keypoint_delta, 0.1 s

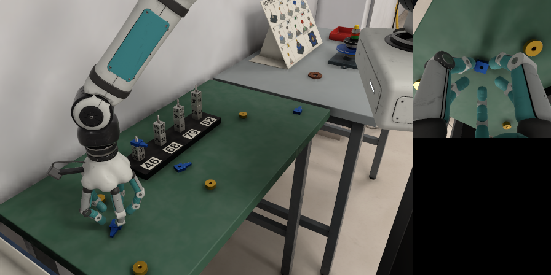R -209 555 599, 0 100 0, 68 0 73, 46, tips 0 -31 146, 29 -9 146, 18 25 146, -18 25 146, -30 -9 146. Base. Camera 599, -1 53 85, 100 2 0

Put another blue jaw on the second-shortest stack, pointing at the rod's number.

R500506500497499496503499503t500500500i500500500m501500500r500500500l499500500 B500500500
